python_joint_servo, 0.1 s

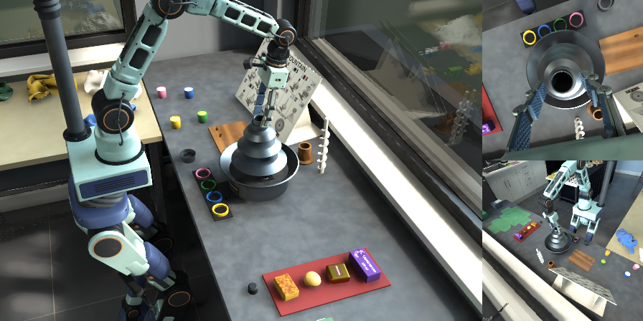R joints -1 27 -8 92 3 74 -3, 485 -34 1045, -21 1 -98, 7 100 0, 67. Torso joints 372. Base. Camera -76 -1336 1971, 28 74 -62, 94 -35 0
arm.servo_j([-0.025, 0.465, -0.131, 1.602, 0.052, 1.292, -0.045])
arm.gripper.move(0.067)
torso.move(0.372)
base.move(0.000, 0.000, 0.000)

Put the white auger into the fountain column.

arm.servo_j([-0.020, 0.473, -0.131, 1.517, 0.054, 1.341, -0.046])
